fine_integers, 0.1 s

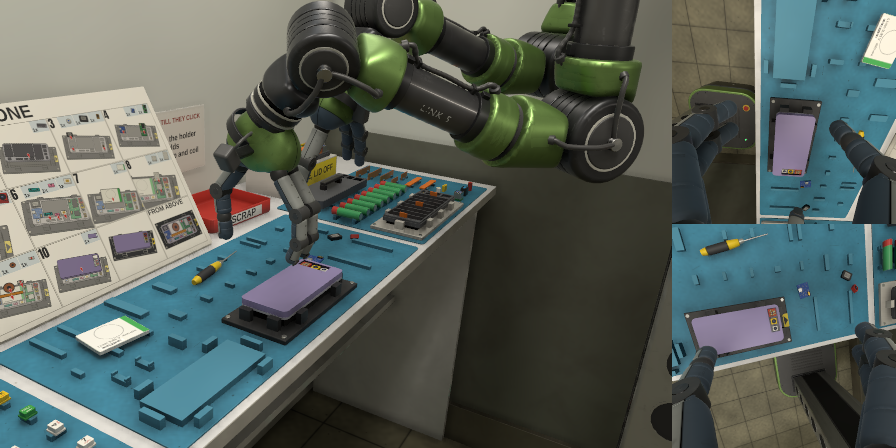R 391 271 191, 23 -21 -95, -5 -98 21, 126, tips 0 -75 146, 12 74 147, -12 74 147. L 367 453 154, 1 0 -100, 100 3 1, 88, tips 0 53 146, 12 -52 147, -12 -52 147. Base. Camera -39 984 425, 47 -81 -35, -85 -52 6
39059,27143,19095,29072,-318,3484,12610,0,-7486,14559,1152,7366,14673,-1151,7366,14673,36727,45304,15374,21825,22508,48,8808,0,5332,14582,1152,-5187,14673,-1151,-5186,14673,0,0,0

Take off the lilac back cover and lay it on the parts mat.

38981,27290,19082,29067,-314,3496,12610,0,-7483,14560,1152,7360,14675,-1151,7360,14675,36680,45405,15356,21817,22504,40,8844,0,5357,14579,1152,-5219,14671,-1151,-5219,14671,1418,-5261,1
